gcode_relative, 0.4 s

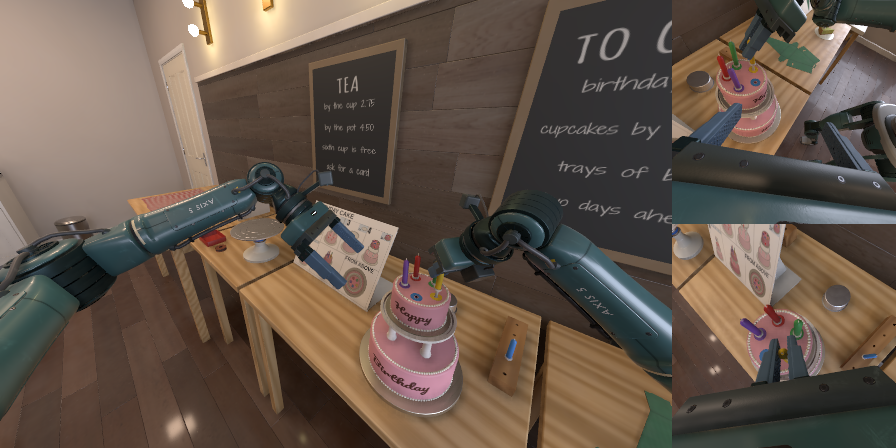R 540 -119 300, 56 24 -80, 40 -92 0, 11. L 471 61 346, -12 -76 -64, -99 16 0, 110. Base. Camera 120 17 575, 90 17 -40, 19 -98 0

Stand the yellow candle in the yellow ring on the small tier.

T1 G91 G1 X-1.1 Y0.0 Z-15.4 A0.0 B0.0 C0.0 S0.0
